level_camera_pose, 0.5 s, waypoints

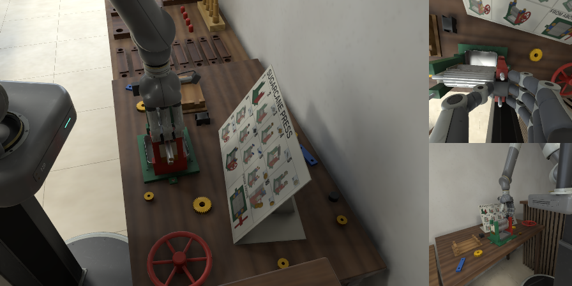R -132 651 672, 0 100 -2, 28 -1 -96, 28, tips 0 -25 175, 30 24 177, 0 26 178, -30 24 178. Base. Camera 845, 0 73 69, 100 0 0
R467663418500600498528499404028t500500500i500500500m500500500r500500500 B500500500

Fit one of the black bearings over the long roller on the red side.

R467664418500600498528499404013t500506498i500498500m500494499r500496499
